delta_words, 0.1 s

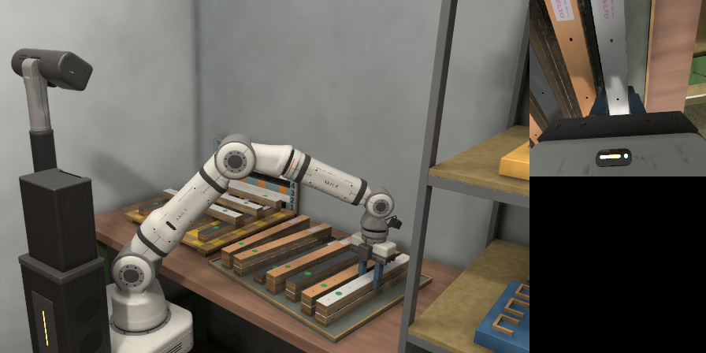R 293 636 1131, -1 100 0, 68 0 -73, 34. Base. Camera 694, 1 30 95, 100 -2 0

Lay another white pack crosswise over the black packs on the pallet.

R left 1 up 33 away 1 tipaway 0 close 33 B500500500
